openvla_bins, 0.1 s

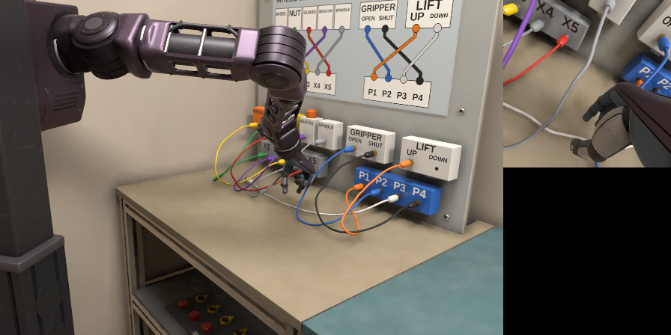R 103 55 1106, -21 91 35, 87 1 48, 17, tips 12 19 104, 13 60 105, 5 37 62, -9 34 55, -18 33 49. Base. Camera 408, 1 -96 -28

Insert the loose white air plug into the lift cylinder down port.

128 131 129 128 128 128 53 128 128 128 128 128 128 128 128 128 128 128 128 128 128 128 128 128 128
